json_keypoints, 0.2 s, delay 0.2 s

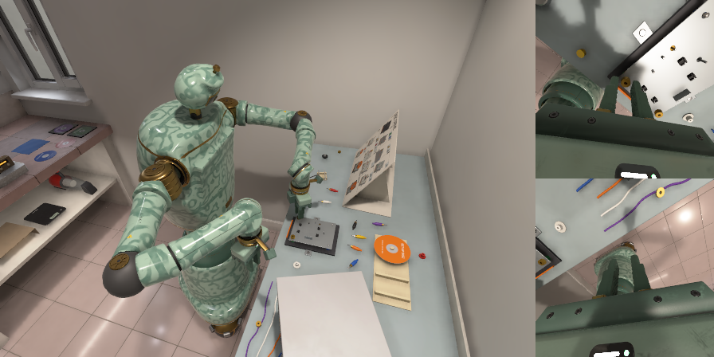R 388 -309 134, -1 0 -100, -31 -95 0, 21. L 456 3 53, 0 -1 -100, 56 -83 0, 21. Base. Camera 617 -753 857, -27 73 -63, 95 31 -5
{"right": {"points": [388.6, -309.6, 254.0, 394.1, -289.9, 134.0, 381.5, -328.6, 134.0]}, "left": {"points": [456.3, 4.4, 172.7, 467.3, -13.5, 52.8, 444.3, 20.4, 52.6]}, "base": [0.0, 0.0, 0.000]}

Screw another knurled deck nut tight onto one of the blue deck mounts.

{"right": {"points": [388.5, -309.2, 254.1, 394.0, -289.5, 134.2, 381.3, -328.3, 134.1]}, "left": {"points": [467.6, 67.9, 196.7, 490.8, 54.5, 76.9, 445.2, 79.3, 76.6]}}
